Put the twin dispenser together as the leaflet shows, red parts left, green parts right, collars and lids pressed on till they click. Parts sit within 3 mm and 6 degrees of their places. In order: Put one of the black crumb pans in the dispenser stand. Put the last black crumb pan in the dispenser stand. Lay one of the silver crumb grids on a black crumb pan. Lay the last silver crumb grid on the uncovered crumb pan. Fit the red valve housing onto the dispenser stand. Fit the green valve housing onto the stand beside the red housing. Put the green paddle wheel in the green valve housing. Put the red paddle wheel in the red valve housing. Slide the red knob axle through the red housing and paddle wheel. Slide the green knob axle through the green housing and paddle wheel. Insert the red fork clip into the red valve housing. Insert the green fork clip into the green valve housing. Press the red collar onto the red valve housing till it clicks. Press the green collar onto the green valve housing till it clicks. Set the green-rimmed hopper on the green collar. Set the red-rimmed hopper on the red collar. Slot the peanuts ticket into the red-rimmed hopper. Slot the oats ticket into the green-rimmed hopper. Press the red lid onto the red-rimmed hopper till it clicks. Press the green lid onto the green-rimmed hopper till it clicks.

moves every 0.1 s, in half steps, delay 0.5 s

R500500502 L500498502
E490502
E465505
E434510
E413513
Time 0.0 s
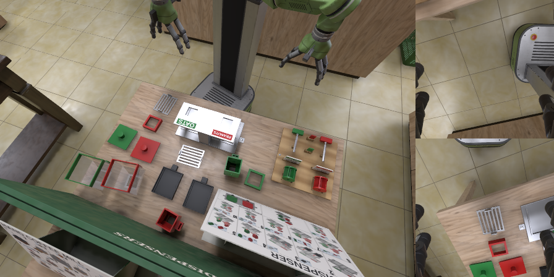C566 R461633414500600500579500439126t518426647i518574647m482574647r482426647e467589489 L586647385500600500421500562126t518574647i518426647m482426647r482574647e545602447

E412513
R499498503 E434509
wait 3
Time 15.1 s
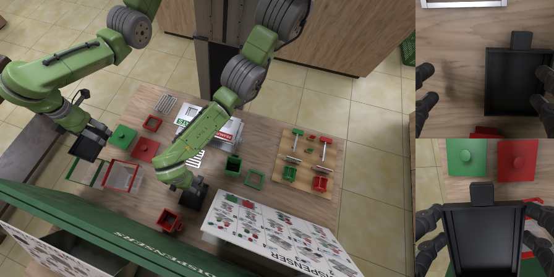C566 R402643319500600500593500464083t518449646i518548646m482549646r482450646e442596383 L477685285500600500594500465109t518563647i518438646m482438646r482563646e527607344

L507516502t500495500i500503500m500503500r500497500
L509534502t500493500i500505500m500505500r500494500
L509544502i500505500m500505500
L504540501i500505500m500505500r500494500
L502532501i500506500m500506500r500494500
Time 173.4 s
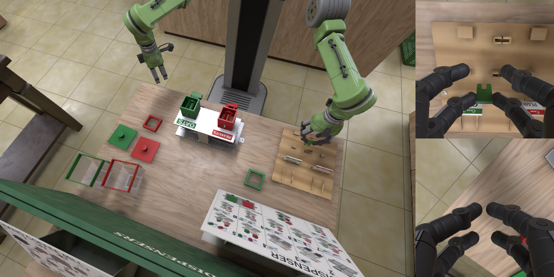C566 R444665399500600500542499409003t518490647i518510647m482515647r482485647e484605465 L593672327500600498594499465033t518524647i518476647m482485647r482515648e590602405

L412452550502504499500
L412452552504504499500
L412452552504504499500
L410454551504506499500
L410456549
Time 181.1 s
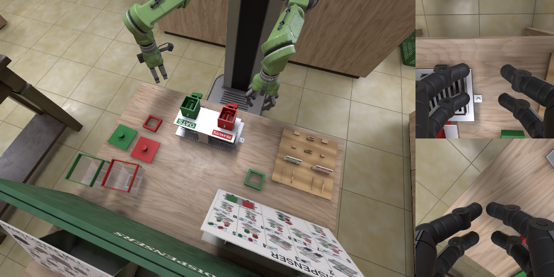C566 R443666399501600499542499409003t518490647i518510647m482515647r482485647e484605465 L549666359499600499592501461033t518524647i518476647m482475647r482524646e580605431

L524514483
L509502494
hold
hold
hold
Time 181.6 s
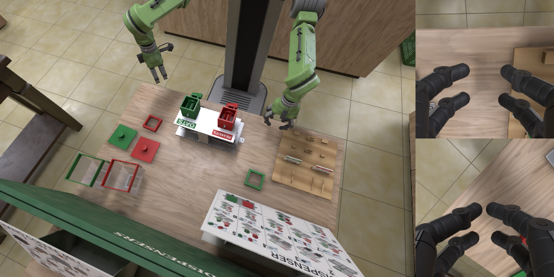C566 R443665399501600499542499409003t518490647i518510647m482515647r482485647e484604465 L568680345500600501592501461033t518524647i518476647m482475647r482524646e583607420

hold
L498500501
hold
hold
hold
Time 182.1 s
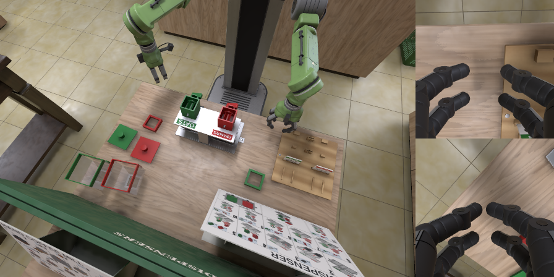C566 R443665399501600499542499409003t518490647i518510647m482515647r482485647e484604465 L569680344500600500592500461033t518524647i518476647m482475647r482524646e583607419

B502499500
B508497500
B518495500
B528492500
L495502495 B537489500
B544486500
B550485499
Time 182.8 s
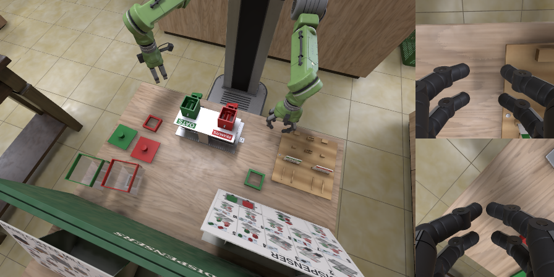C566 R443665399500600499542499409003t518490647i518510647m482515647r482485647e483604464 L569680343500600500592500461033t518524647i518476647m482475647r482524646e582607418

B553484499
B555484499
B555484500
B553484500
B549485500
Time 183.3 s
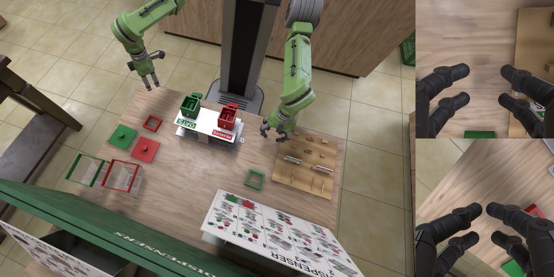C566 R432665384500600499542499409003t518490647i518510647m482515647r482485647e471604448 L558681329500600500592500461033t518524647i518476647m482475647r482524646e570607402

B543487500
B536489499
B527492499
B518495500
B509498500
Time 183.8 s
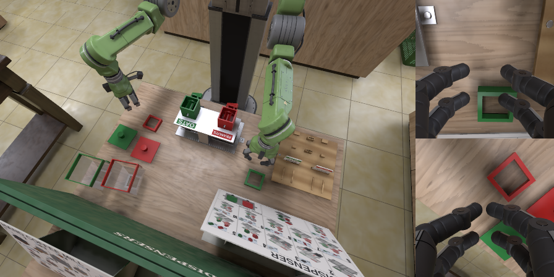C566 R416666363501600500542499409003t518490647i518510647m482515647r482485647e457604429 L542681308500600500592500460033t518524647i518476647m482475647r482524646e556607383

hold
hold
hold
hold
hold
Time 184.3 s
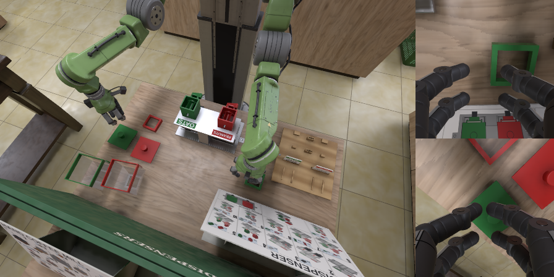C566 R405666349501600500542499409003t518490647i518510647m482515647r482485647e447604415 L531681293501600500592500460033t518524647i518476647m482475647r482524646e546607369

hold
hold
hold
hold
R519502509500486500500t500493500i500507500m500502500r500498500 L518494499t500505500i500495500m500496500r500505500
